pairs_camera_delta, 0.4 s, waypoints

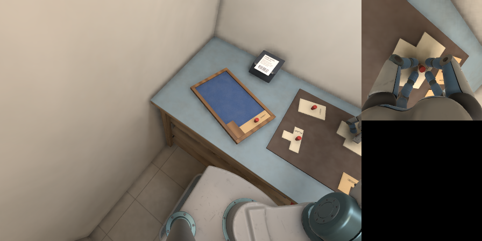R 767 59 740, 34 44 83, 58 59 -56, 30, tips 0 -25 157, 25 0 158, 0 25 157, -25 0 157. Base. Camera 727, 0 -44 -90

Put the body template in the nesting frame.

position x=+0 y=+0 z=-1 rotation rx=+0.1 ry=+0.0 rz=+0.0 grip=-8 thumb thumb_x=+0 thumb_y=+4 thumb_z=+0 index index_x=-5 index_y=+0 index_z=+0 middle middle_x=+0 middle_y=-4 middle_z=+0 ring ring_x=+5 ring_y=+0 ring_z=+0 | base forward=+0 left=+0 turn_left=+0.0
